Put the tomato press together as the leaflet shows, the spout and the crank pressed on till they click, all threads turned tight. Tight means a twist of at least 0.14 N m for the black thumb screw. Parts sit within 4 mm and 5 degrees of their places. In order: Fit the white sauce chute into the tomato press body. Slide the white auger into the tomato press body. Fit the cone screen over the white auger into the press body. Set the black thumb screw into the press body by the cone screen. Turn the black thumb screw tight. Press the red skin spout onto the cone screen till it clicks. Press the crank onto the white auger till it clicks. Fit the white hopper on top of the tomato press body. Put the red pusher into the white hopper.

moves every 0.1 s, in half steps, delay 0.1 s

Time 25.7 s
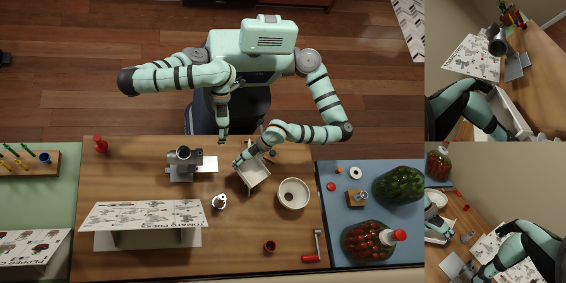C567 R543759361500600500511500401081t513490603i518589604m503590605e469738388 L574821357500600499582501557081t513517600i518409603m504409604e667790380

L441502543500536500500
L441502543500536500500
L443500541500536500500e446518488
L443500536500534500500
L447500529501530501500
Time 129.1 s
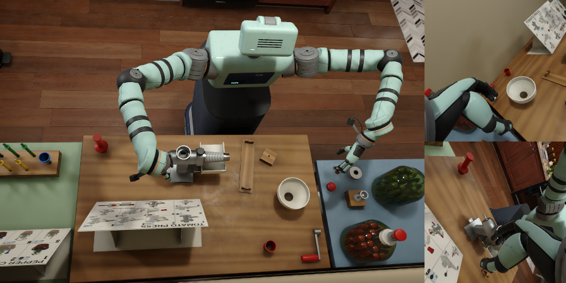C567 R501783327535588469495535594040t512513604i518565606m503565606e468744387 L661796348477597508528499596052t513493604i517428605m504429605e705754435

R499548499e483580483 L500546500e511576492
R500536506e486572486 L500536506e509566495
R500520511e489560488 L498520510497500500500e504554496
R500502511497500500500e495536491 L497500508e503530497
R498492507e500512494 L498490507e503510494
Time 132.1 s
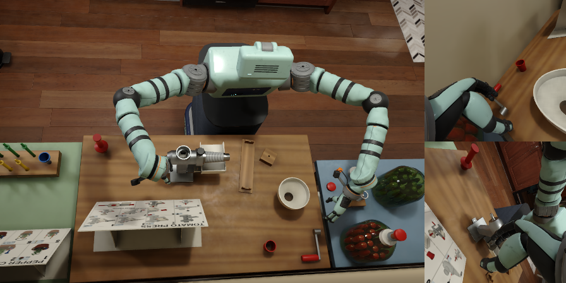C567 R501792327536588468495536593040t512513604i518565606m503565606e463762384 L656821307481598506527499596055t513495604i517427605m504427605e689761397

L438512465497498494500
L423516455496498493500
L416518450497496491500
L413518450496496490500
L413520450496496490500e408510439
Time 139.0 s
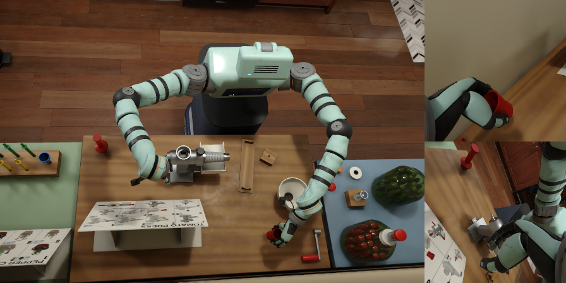C567 R501792327536588469495535593040t512513604i518565606m503565606e463762384 L601822286459591501514505599028t513482604i517441605m503442605e657765372

L477462583503496538500
L474474589503496538500
L474484591503496538500
L473492593503496538500
L470496593503496538500
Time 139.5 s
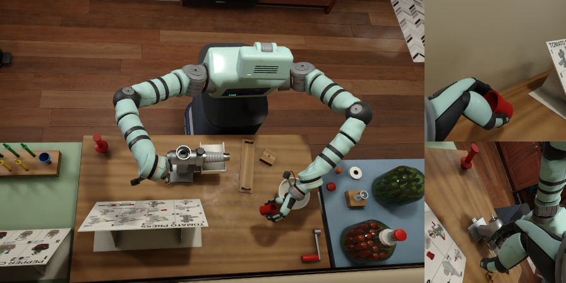C567 R501792327536588469495535593040t512513604i518565606m503565606e463762384 L594815306432573500508507599028t513482604i518441605m503442605e668756381

L468500594503496538500
L470502593503498538500e527510510
L470504593503498538500e528528501
L473504593503496538500
L470504593503496538500
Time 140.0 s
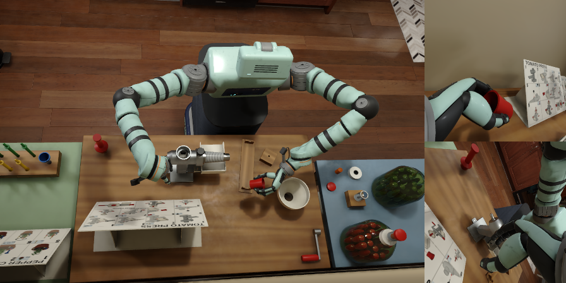C567 R501792327536588469495535593040t512513604i518565606m503565606e463762384 L584815334409541498500505600028t513482604i518441605m503442605e674754387

L468504591503498538500
L470504587503498538500
L469502580504496535500
L462502559504498530500
L458500535501498524500
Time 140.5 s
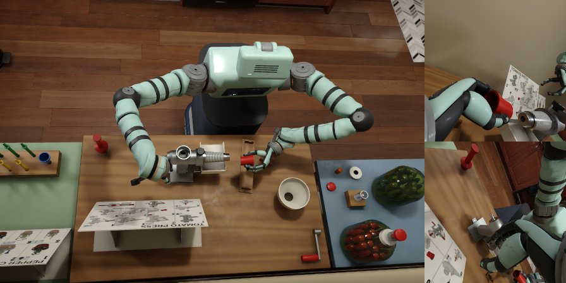C567 R501792327536588469495535593040t512513604i518565606m503565606e463762384 L576815354401512495495502600028t513482604i518441605m503442605e675765381

L469500516500498517500t502471490i499520493m501510497
L483500508500500508500t501477493i499516495m501507497
L491498505
L496498504500500503500
L497498503e493500496
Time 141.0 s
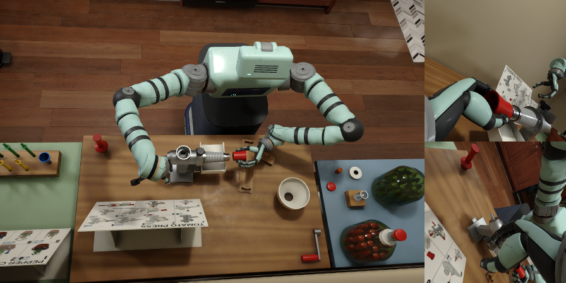C567 R501792327536588468495536593040t512513604i518565606m503565606e463762384 L569815357400502494494501600028t512482604i518441605m503442605e669774374

L497496500500500503500
L496496501
L497498503
hold
hold
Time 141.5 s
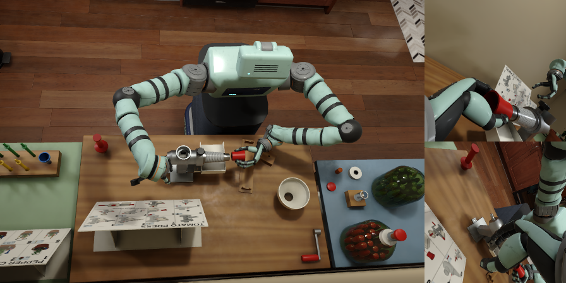C567 R501792327536588469495535593040t512513604i518565606m503565606e463762384 L568815357400500494494501600028t512482604i518441605m503442605e667775374

hold
hold
L500498500
hold
hold
L501496501
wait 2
L499500501500498508500t504467487i499523491m501511496
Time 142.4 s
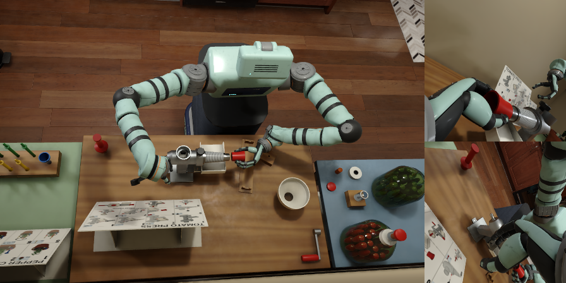C567 R501792327536588468495535593040t512513604i518565606m503565606e463762384 L568815356400500494494501600028t512482604i518441605m503442605e667775373

L494500500500498514500t504465486i499524491m501512496
L486500500t504465485i499525490
L479498501499500504500
L476496501
L477496502t506465486m500513495
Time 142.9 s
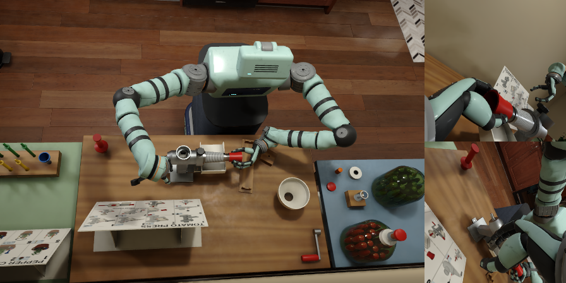C567 R501792327536588469495535593040t512513604i518565606m503565606e463762384 L564816356400493493493501600027t511481604i521442605m504441605e664780371

L480496502
L482496501
L483496502t508463483i495525489m500514494
L477496502t509459479i495528487m500515494e475496491
L470496501t509455476i495530485m500517494
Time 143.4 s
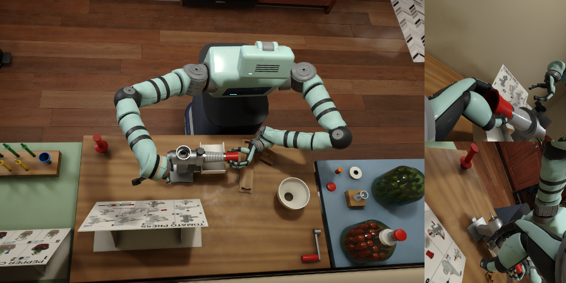C567 R502791327535588468495536593040t512513604i518565606m503565606e463762384 L561815356401493493493501600027t512482604i522443605m504442604e660781369

L467496501t507453473m500517493
L469496502i497531485
L472496502
L483498502
L494500503
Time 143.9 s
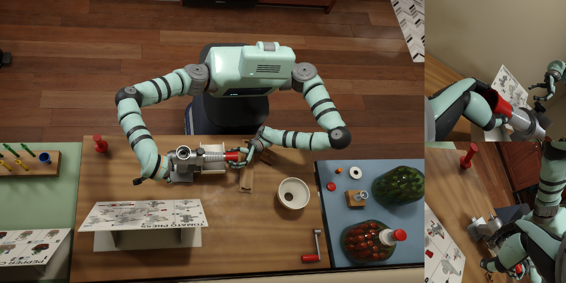C567 R502791327535588468495536593040t512513604i518565606m503565606e463762384 L560815356401493493493501600027t511482604i519443605m504442604e658780369

L503500503
L508500503
L510500504
L510498504
hold
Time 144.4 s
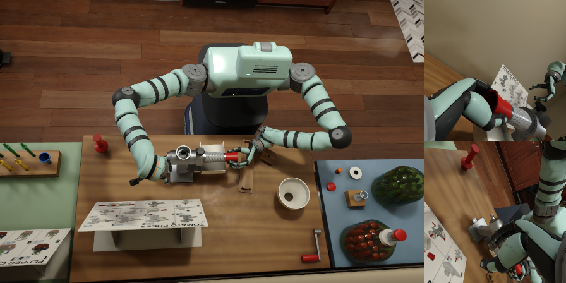C567 R500792327536588468495535593040t512513604i518565606m503565606e463762384 L561816356400493493493501600027t511482604i519442605m504442605e660781369

hold
hold
hold
hold
Lt506462484i498525490m500514495
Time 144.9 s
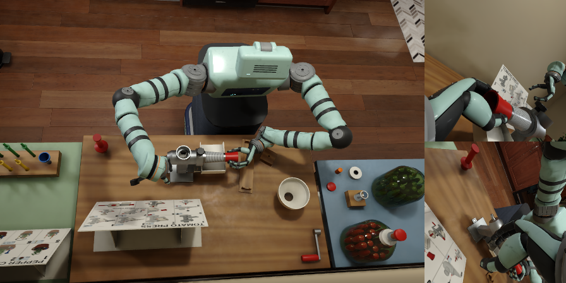C567 R501792327536588469495535593040t512513604i518565606m503565606e463762384 L561816356400493493493501600027t511481604i519442605m504442605e660781370

Lt502486497i499509498m500505499
Lt500501500i500499500m500499500
Lt500501500i499499500m501499500
Lt500501500i500498500m501498500
Lt500501500i500498500m500498500
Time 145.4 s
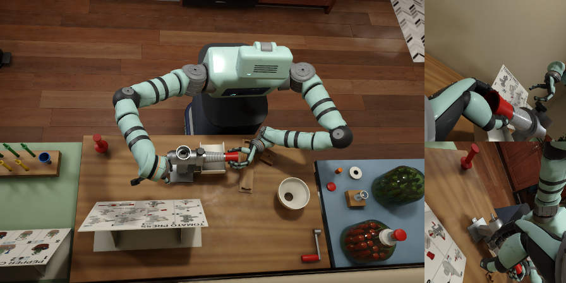C567 R501792327536588469495535593040t512513604i518565606m503565606e463762384 L562816356400493493493501600032t511485604i519440606m504440605e661781370

Lt500505499i500495499m500494499
Lt501507500i499492500m500492500
Lt501504500i499494500m500494500
Lt501501500i499498500m500498500
L506498503t501501500i499498500m500498500
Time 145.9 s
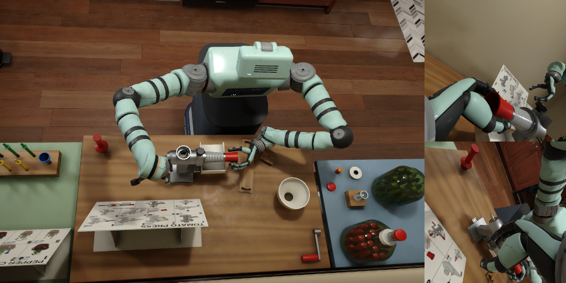C567 R501792327536588469495535593040t512513604i518565606m503565606e463762384 L562816356400493493493501600045t512490604i518432605m504432605e661780370

L528498503t501505500i499494500m500494500
L552500505t501496500i500503500m500503500e549494522
L566498503500500497500t500494500i500507500m500507500e559480532
L574494493499502493500t500489500i500512500m500511500
L578484472499504484500t500493500i500503500m500501500
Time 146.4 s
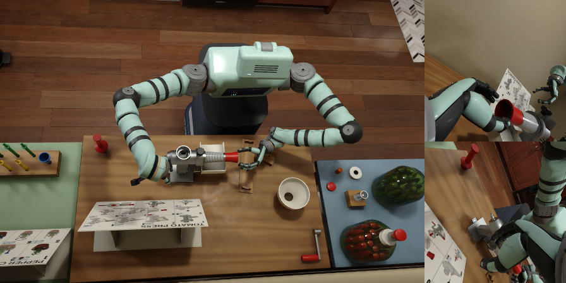C567 R501792327536588469495535593040t512513604i518565606m503565606e463762384 L573816356400495493493501600039t513487604i518435605m504435605e670778374

L582472449498504477500t502477495i500513497m500506498
L582466441496506476500t500499500i500502500m500503500
L580464437498506474500t501493499i500507499m500505500
L578464434496506473500t502480492i499515495m500510498e548484565
L576464435496506473500t500505501i500497500m500500501e539498552
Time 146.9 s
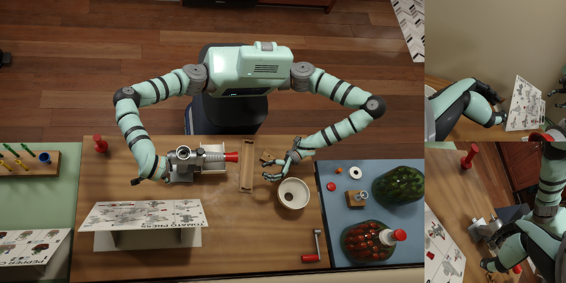C567 R501792327536588468495536593040t512513604i518565606m503565606e463762384 L598808339402519499500505600013t514471602i518448604m504443604e691764398

L578464434498504474500i500493502m500498501e522496534
L576466432498502474500e494468514
L568468438498502477500e470446498
L556470446499504479500e463450488
L542478463499504482500e473470487
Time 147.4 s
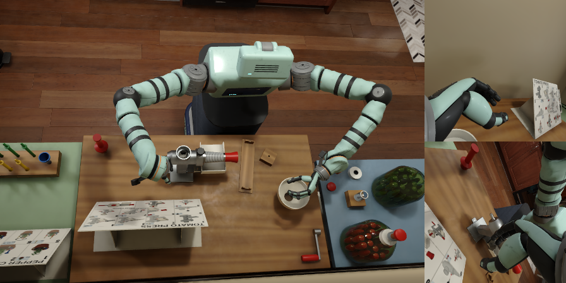C567 R501792327536588469495535593040t512513604i518565606m503565606e463762384 L618801321408540502505507600026t513480604i518441606m504442605e689755402

L527482476499502487500e485486490
L517490489e492498491
L507496496e497506491
L501496499501502499500e499506493
L503494500
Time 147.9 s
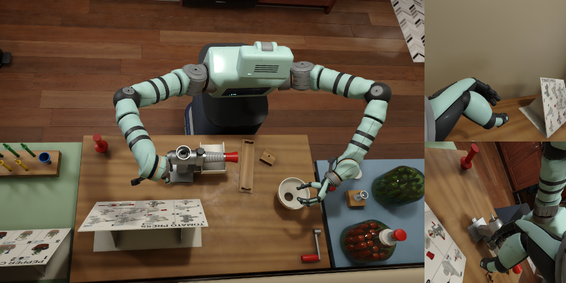C567 R501792327536588468495535593040t512513604i518565606m503565606e463762384 L622799316411546503506507600026t513481604i518441606m504442605e688753402

L503494500499500499500
L503496500
hold
hold
hold
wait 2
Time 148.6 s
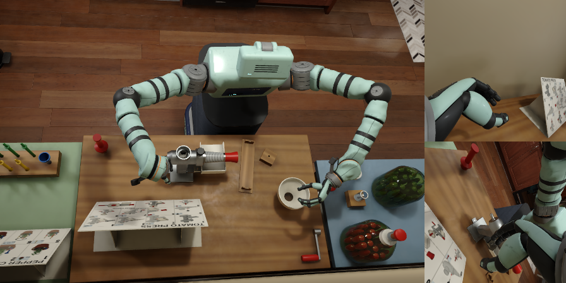C567 R501792327536588468495535593040t512513604i518565606m503565606e463762384 L623799316411546503507507600026t513481604i518441606m504442605e688753402

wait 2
L500498500497502497500
L504508493486508486500
L513528479468520464500
L526550461449534441500e481528454
L538572447434550422500
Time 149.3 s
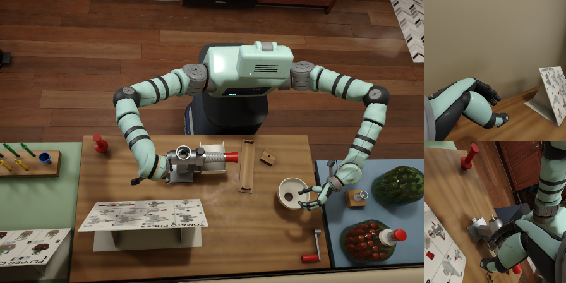C567 R501792327536588468495536593040t512513604i518565606m503565606e463762384 L625804312423563503521521595026t513481604i518441606m504442605e687754399

L554590440427562409500
L565600438427568404500
L575602442435572404500e462564440
L576594452448570411500e464568446
L570580463462558426500e467558457
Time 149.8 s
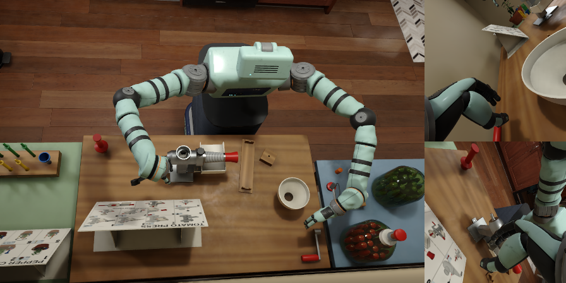C567 R501792327536588468495536593040t512513604i518565606m503565606e463762384 L644832295492597475590518540027t513481604i518441606m504442605e678768383

L554558476476544443500e472548468
L534532489487526466500
L513510499495510486500
L503498503
hold
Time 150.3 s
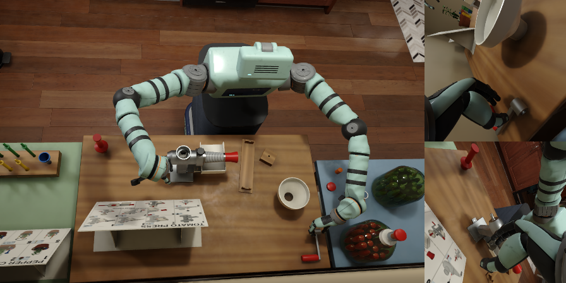C567 R501792327536588468495536593040t512513604i518565606m503565606e463762385 L656843289516590459599487511027t513481604i518441606m504442605e674777377

hold
L503514494
L506530486
L506534486
L506528489
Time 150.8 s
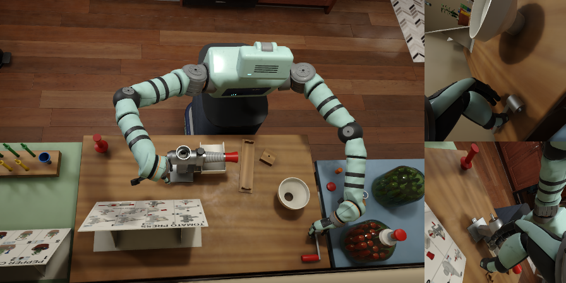C567 R501792327536588469495535593040t512513604i518565606m503565606e463762384 L657849286516590459599487511027t513481604i518441606m504442605e671783374

L504522493
L503516497
L500506500
L500500503
hold
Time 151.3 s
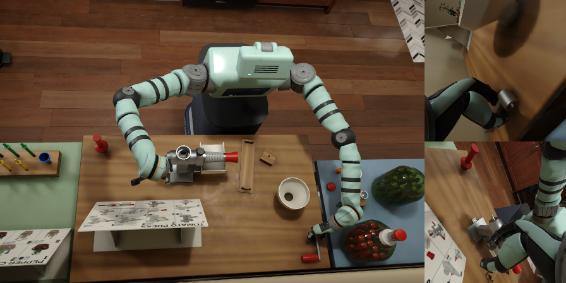C567 R501792327536588468495536593040t512513604i518565606m503565606e463762385 L657853284516590459599487511027t513481604i518441606m504442605e668788372

Lt500497500i500504500m500503500
Lt500495500i500506500m500505500
Li500506500m500505500
Lt500496500i500506500m500505500
Lt500496500i500506500m500505500
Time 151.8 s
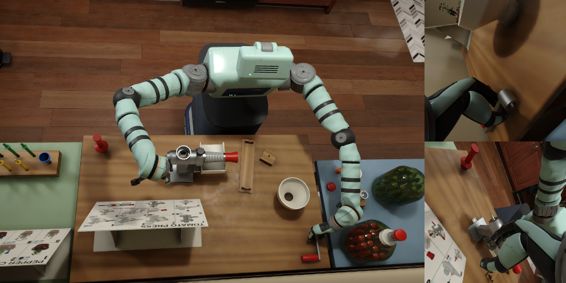C567 R501792327536588468495535593040t512513604i518565606m503565606e463762385 L657853284516590459599487511016t513476604i518447606m504447605e668789372

Li500507500m500505500
Lt500496500i500507499m500506499
Lt499496500i500507499m500506500
Lt499500500i500502499m500505500
Lt500493498i500505498m500501499
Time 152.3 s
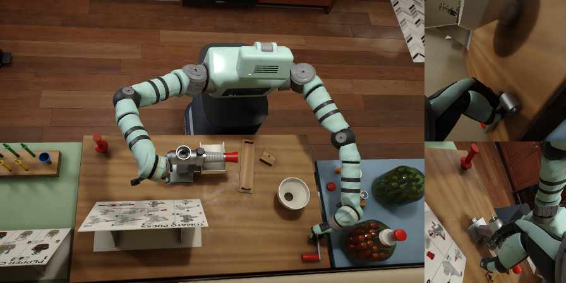C567 R501792327536588468495535593040t512513604i518565606m503565606e463762385 L657853284516590459599487511008t513474605i518454606m504453606e668789372

Lt502480492i499512494m500504496
Lt504469485i498519490m500508494
Lt504468483i498521489m500510494
Lt504469484
hold
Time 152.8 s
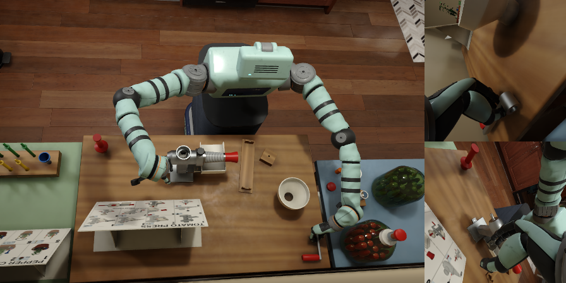C567 R501792327536588468495535593040t512513604i518565606m503565606e463762384 L657853284516590459599487511004t513471604i518455605m502454604e668789372

hold
hold
L500480506
L500460508
L500440517
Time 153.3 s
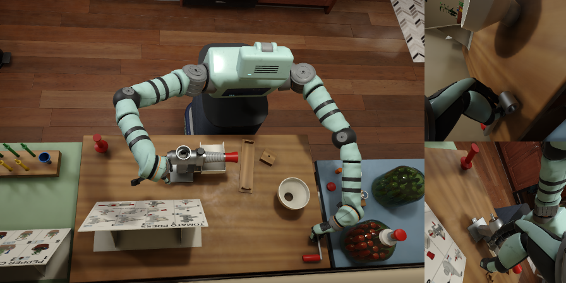C567 R501792327536588469495535593040t512513604i518565606m503565606e463762384 L657849284516590459599487511004t512471604i518455605m502453605e669786373

L497424528
L496414537
L496414540
L496424537
L497434531
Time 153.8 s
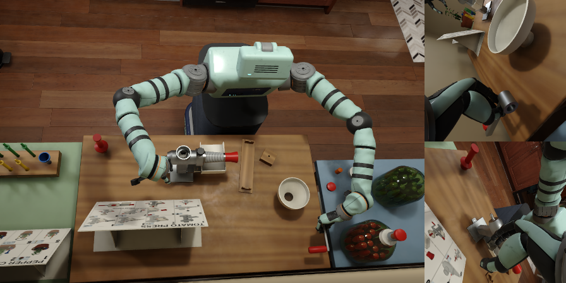C567 R501792327536588468495535593040t512513604i518565606m503565606e463762385 L656830292517590459599487511004t512471604i518455605m502453605e676770380

L497452523
L498468516
L501480510
L501488507i498522488m502511494
L500492506
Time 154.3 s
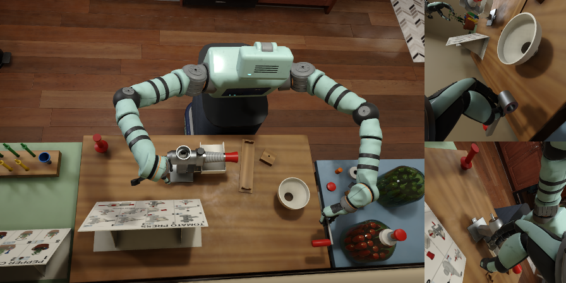C567 R501792327536588469495535593040t512513604i518565606m503565606e463762384 L656821296516590459599487511004t512471604i518455605m501453605e679762385

L499492504
L499492504
L500492506
hold
hold
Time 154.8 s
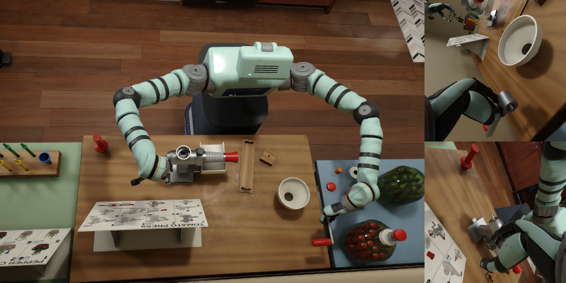C567 R501792327536588469495535593040t512513604i518565606m503565606e463762384 L656820296516590459599487511004t512471604i518455605m501454604e679762386

hold
B500498500
B499490500
B498479500
B497468500
B495459500
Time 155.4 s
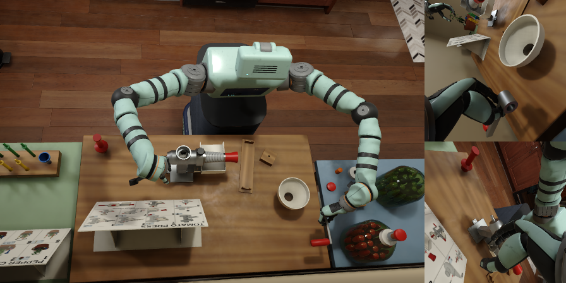C567 R496791327535588468495535593040t512513604i518565606m503565606e454762384 L651821296516590459599488511004t512471604i518455605m501454604e670761386

Lt504471485i498523487m504512493 B494451500
B494445499
Lm502511494 B494440499
Li498522488m497509496 B493436500
B493435500
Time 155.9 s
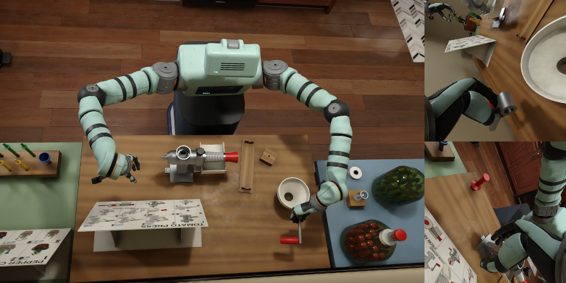C567 R465792327535588468495536593040t512513604i518565606m503565606e423762384 L620820296516590459599487511004t511471604i518456605m507453605e639762386

B493436499
L500496503499500501500t507471485m499512493 B493438499
B494443500
B495450500
B495458499
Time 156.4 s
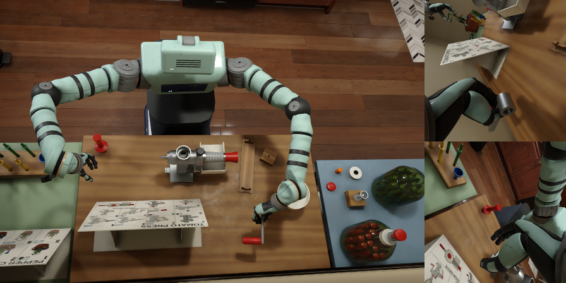C567 R432792327536588468495536593040t512513604i518565606m503565606e395762384 L587820296516590459599487511004t511471603i518455605m503453605e611762385

B496466499
B498476500
B499487500
L506498503t508471485m501512494
hold
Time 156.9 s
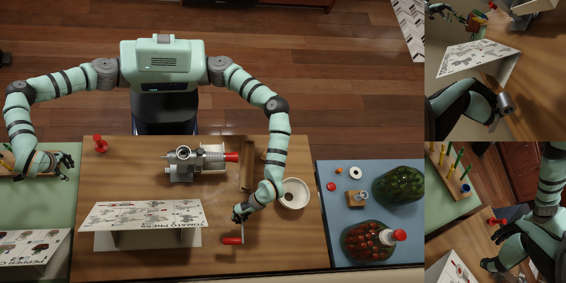C567 R416792327536588468495536593040t512513604i518565606m503565606e379762384 L570820296516590459599487511004t511471604i518455605m503453605e595762385

hold
hold
hold
hold
hold
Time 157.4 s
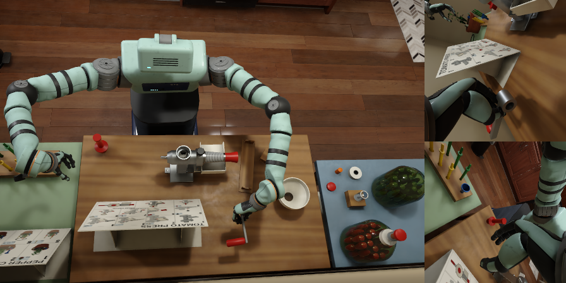C567 R416792327535588468495536593040t512513604i518565606m503565606e379762385 L571820296516590459599488511004t514471604i518455605m502455604e595762385

hold
L495494524504500501500
L486488549511500500500
L479482573517500500500
L470480590521500502500
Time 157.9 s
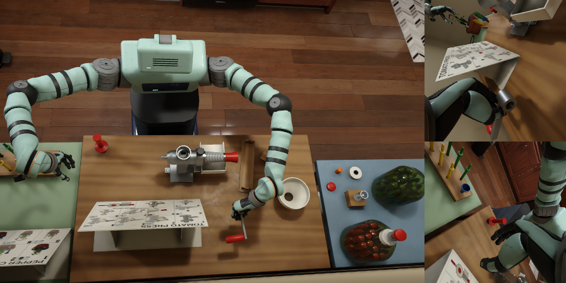C567 R417792327535588468495535593040t512513604i518565606m503565606e379762385 L570819301515591462599488510004t514471604i518455605m502455604e596759388

L460478597524500502500e515474533
L451476594527500502500t503470485i498523487m502509495e509478527
L440474585528500501500e504486516
L429472576528500501500
L417470558527500502500
